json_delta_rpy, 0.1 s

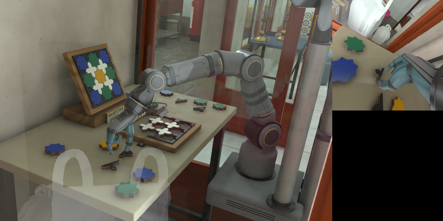R 375 424 54, -1 0 -100, 49 87 -1, 21, tips 13 16 104, 13 62 105, 5 36 62. Base. Camera -100 1164 533, 39 -84 -37, -89 -45 8

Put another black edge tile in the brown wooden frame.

{"arm": {"position": {"x": -0.5, "y": 1.7, "z": -6.0}, "rotation": {"roll": -0.1, "pitch": -0.2, "yaw": 0.8}}}
